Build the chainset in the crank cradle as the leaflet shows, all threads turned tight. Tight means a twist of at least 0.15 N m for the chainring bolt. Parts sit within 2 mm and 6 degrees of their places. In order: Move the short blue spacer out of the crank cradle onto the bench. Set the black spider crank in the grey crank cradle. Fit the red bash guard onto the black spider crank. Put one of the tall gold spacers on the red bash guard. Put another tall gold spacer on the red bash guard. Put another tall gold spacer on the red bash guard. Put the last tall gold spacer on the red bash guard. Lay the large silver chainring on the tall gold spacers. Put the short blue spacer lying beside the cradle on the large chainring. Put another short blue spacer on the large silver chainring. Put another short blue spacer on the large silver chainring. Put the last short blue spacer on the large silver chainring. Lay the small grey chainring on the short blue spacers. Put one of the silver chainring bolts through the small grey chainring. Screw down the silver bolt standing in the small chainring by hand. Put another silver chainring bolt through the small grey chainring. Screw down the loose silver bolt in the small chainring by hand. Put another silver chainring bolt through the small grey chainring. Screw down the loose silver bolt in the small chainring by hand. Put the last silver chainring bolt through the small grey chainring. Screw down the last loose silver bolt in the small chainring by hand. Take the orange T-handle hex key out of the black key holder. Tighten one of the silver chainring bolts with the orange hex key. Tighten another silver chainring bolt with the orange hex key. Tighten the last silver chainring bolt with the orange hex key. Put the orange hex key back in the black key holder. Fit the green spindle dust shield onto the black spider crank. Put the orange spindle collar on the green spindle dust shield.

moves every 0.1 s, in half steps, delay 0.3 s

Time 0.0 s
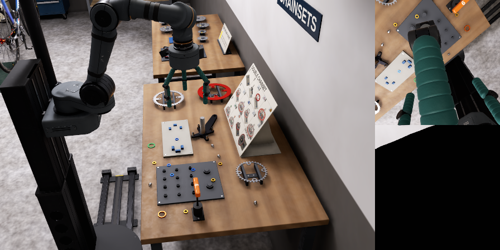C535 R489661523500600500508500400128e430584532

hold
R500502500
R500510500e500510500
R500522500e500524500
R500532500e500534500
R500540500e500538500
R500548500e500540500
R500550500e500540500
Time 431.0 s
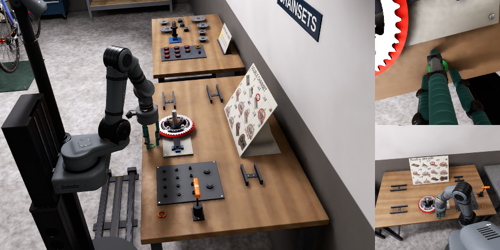C535 R442762595500600500556500417044e425638569

hold
hold
hold
hold
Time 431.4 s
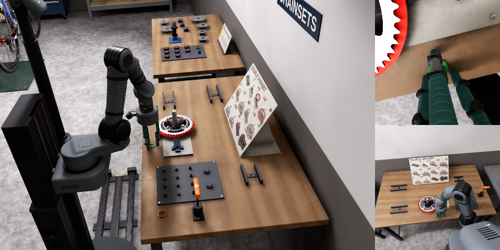C535 R442762595500600500556500417038e425638568

R501500502500500500496
hold
R500500500
hold
R500490500
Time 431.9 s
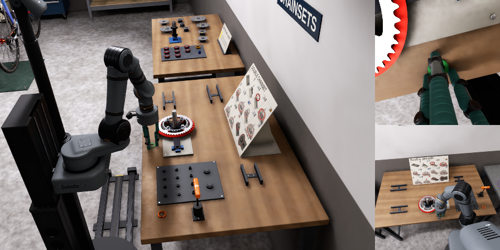C535 R442762596500600500556500417037e425638569

R500472500
R509456511e490492467
R526444528
R545434546
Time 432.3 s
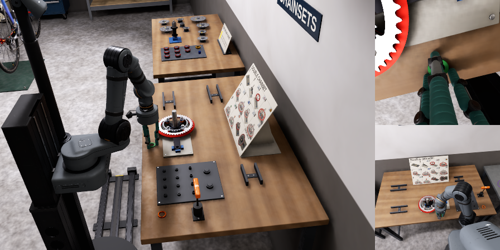C535 R442759596500600500556500417037e424637566

R559426560
R566420567
R566418567
R566430567
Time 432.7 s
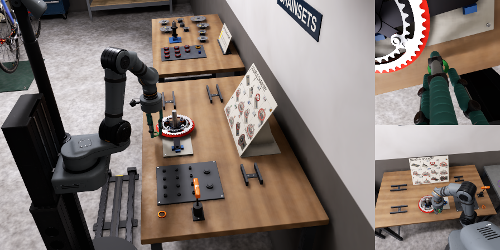C535 R451745604500600500556500417037e424637564

R566452567
R556476560
R542496543
R524502524
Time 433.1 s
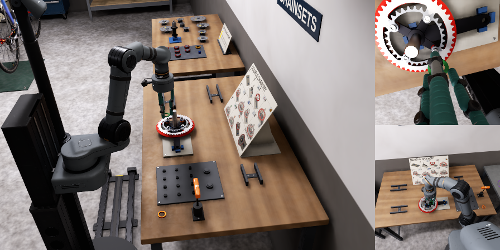C535 R465730619499600499556500417037e431641573

hold
R501500502
hold
hold
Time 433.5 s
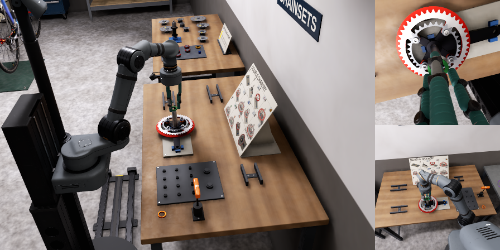C535 R471729625500600500556500417037e435644579

R501502502
R501506502
R502508499
R502510499
R500510500
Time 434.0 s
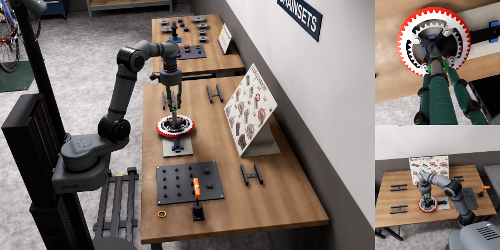C535 R471730625500600500556500417037e435644580

R500510500
R500508500
hold
R500504500
